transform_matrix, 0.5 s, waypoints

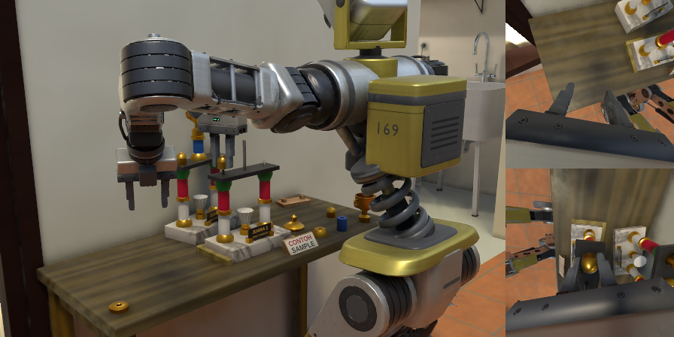R 392 88 233, 0 0 -100, 95 33 0, 26. L 318 341 205, 37 -20 -91, -48 -88 0, 54. Base. Camera -617 893 532, 72 -65 -24, -67 -74 -1
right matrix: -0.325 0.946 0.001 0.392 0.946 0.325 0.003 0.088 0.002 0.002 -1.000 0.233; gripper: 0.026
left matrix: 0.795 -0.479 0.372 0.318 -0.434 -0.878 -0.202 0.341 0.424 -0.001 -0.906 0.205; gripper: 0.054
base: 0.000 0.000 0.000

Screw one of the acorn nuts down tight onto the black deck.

right matrix: -0.321 0.947 -0.001 0.392 0.947 0.321 0.001 0.088 0.002 0.000 -1.000 0.220; gripper: 0.001
left matrix: 0.790 -0.490 0.368 0.318 -0.445 -0.872 -0.206 0.341 0.421 -0.001 -0.907 0.206
